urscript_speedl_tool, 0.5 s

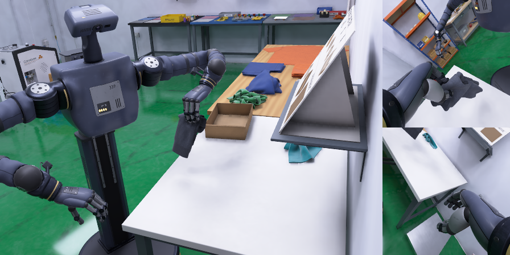R -355 668 833, 17 98 2, 97 -17 14, 52, tips 15 13 125, 21 80 125, 4 80 125, -13 81 122, -27 83 109. L -45 527 1202, -17 97 -17, 69 24 68, 9, tips 16 -28 125, 21 -52 126, 4 -50 127, -13 -48 122, -28 -49 109. Base. Camera 1575, -3 42 91, 100 8 0

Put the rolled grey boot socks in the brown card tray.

speedl(in_tool([0.000, 0.003, -0.001, 0.00, 0.00, 0.00]), a=5) # right
rq_move(116) # right
set_thumb([0.000, 0.000, 0.000]) # right
set_index([0.000, 0.000, 0.000]) # right
set_middle([0.000, 0.000, 0.000]) # right
set_ring([0.000, 0.000, 0.000]) # right
set_little([0.000, 0.000, 0.000]) # right
speedl(in_tool([0.000, 0.001, 0.000, 0.00, 0.00, 0.00]), a=5) # left
rq_move(255) # left
set_thumb([0.000, 0.000, 0.000]) # left
set_index([0.000, 0.000, 0.000]) # left
set_middle([0.000, 0.000, 0.000]) # left
set_ring([0.000, 0.000, 0.000]) # left
set_little([0.000, 0.000, 0.000]) # left
set_base([0.011, 0.001, 0.387])
